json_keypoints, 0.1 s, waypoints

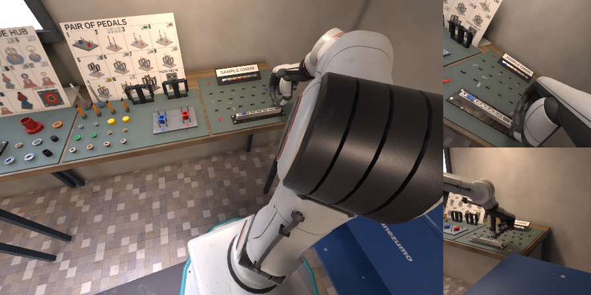R 495 -295 47, 4 5 -100, 99 -15 4, 0, tips 25 56 154, 26 75 156, 9 61 100, -14 57 90, -30 56 80. Base. Camera 12 109 510, 59 -21 -78, -36 -93 -1
{"arm": {"points": [489.8, -300.5, 166.3, 485.4, -293.2, 46.2, 505.1, -296.2, 47.0], "thumb": [24.7, 56.4, 153.8], "index": [26.5, 75.0, 156.2], "middle": [8.9, 61.4, 100.4], "ring": [-14.0, 56.7, 89.8], "little": [-29.6, 55.7, 80.5]}, "base": [0.0, 0.0, 0.000]}

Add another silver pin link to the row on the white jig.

{"arm": {"points": [487.1, -290.6, 156.5, 480.7, -291.3, 36.3, 500.4, -294.5, 36.9], "thumb": [24.7, 58.5, 152.8], "index": [26.6, 73.1, 155.2], "middle": [8.6, 61.3, 101.2], "ring": [-14.2, 57.4, 90.2], "little": [-28.8, 55.7, 80.2]}, "base": [-0.5, -0.2, 0.000]}
